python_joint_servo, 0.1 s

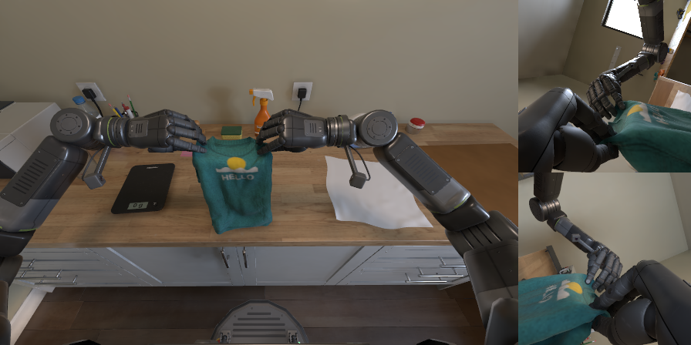R joints 51 42 -42 113 116 -45 -73, 413 -11 1189, 38 71 -60, -37 71 60, 0, tips 17 39 125, 27 52 126, 5 51 127, -13 47 122, -28 49 109. L joints 38 53 -24 109 132 -61 -87, 414 139 1188, 38 -71 -60, 37 71 -60, 0, tips 16 -38 126, 23 -53 126, 4 -53 126, -12 -47 121, -28 -49 110. Torso joints 390. Base. Head 0 48. Camera 70 1 1480, 67 0 -74, 0 -100 0
right.servo_j([0.884, 0.738, -0.738, 1.978, 2.027, -0.789, -1.278])
right.gripper.move(0.000)
right.move_thumb(0.017, 0.039, 0.125)
right.move_index(0.027, 0.052, 0.126)
right.move_middle(0.005, 0.051, 0.127)
right.move_ring(-0.013, 0.047, 0.122)
right.move_little(-0.028, 0.049, 0.109)
left.servo_j([0.666, 0.932, -0.413, 1.894, 2.307, -1.065, -1.520])
left.gripper.move(0.000)
left.move_thumb(0.016, -0.038, 0.126)
left.move_index(0.023, -0.053, 0.126)
left.move_middle(0.004, -0.053, 0.126)
left.move_ring(-0.012, -0.047, 0.121)
left.move_little(-0.028, -0.049, 0.110)
torso.move(0.390)
base.move(0.000, 0.000, 0.000)
head.move(-0.001, 0.836)

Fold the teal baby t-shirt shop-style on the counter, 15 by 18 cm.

right.servo_j([0.898, 0.716, -0.784, 1.895, 2.021, -0.803, -1.320])
right.move_thumb(0.017, 0.063, 0.115)
right.move_index(0.020, 0.036, 0.120)
right.move_middle(0.004, 0.043, 0.123)
right.move_ring(-0.013, 0.048, 0.122)
right.move_little(-0.028, 0.050, 0.109)
left.servo_j([0.704, 0.903, -0.481, 1.816, 2.266, -1.078, -1.543])
left.move_thumb(0.018, -0.065, 0.115)
left.move_index(0.020, -0.036, 0.120)
left.move_middle(0.005, -0.044, 0.122)
head.move(-0.004, 0.834)
